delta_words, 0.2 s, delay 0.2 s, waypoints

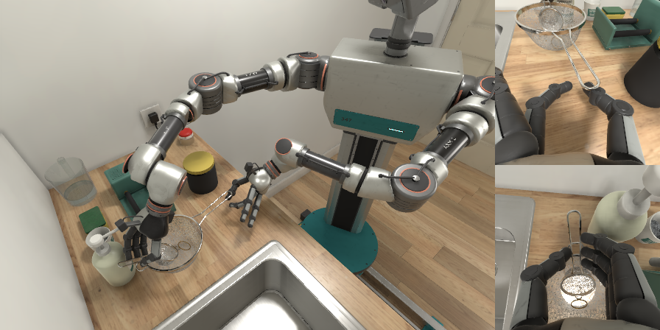R -314 660 368, -44 81 -39, -72 -6 69, 12, tips 0 -18 145, 23 13 146, 0 12 146, -23 11 146. L -86 700 581, -81 47 -34, -39 0 92, 14, tips 0 17 145, 23 -102 129, 0 -15 147, -23 -103 129. Base. Camera 769, -3 68 73, 100 5 0

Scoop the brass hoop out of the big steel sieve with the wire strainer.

R right 1 down 2 away 2 tipaway 1 tipright 1 close 12t500522490i500489496m500488495r500488495 L right 1 away 1 tipaway 0 open 1t500500500i500500500m500500500r500500500 B500501500
